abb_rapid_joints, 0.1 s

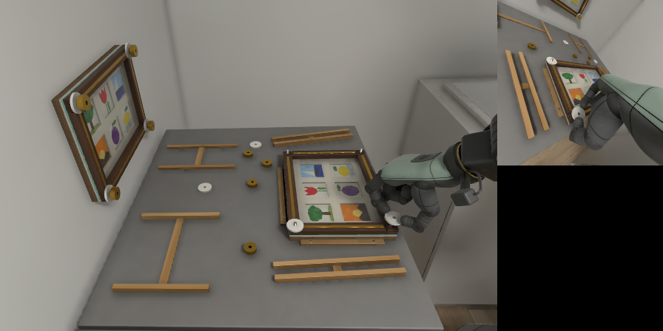R joints -32 -4 129 -29 -98 39, 470 143 828, 2 -1 -100, 95 -32 2, 13, tips 22 34 129, 24 77 130, 8 54 76, -13 51 67. Torso joints 583. Base. Camera 416 686 1306, 47 -66 -58, -83 -55 -4
MoveAbsJ [-32.2,-3.9,129.3,-28.9,-97.9,39.4], vmax, fine, tool0;
g_MoveTo 13.3;
Set_thumb [22.3,33.5,128.9];
Set_index [23.6,77.4,130.3];
Set_middle [8.2,54.5,75.9];
Set_ring [-13.5,51.3,67.3];
Set_torso [582.7];
Set_base [0.0,0.0,0.0];

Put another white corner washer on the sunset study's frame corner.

MoveAbsJ [-32.0,-4.0,128.8,-28.8,-97.4,39.6], vmax, fine, tool0;
g_MoveTo 0.0;
Set_thumb [22.3,37.4,126.9];
Set_index [24.5,71.4,128.0];
Set_middle [8.2,54.6,76.0];
Set_ring [-13.4,50.8,68.0];
Set_base [-0.1,0.0,0.0];
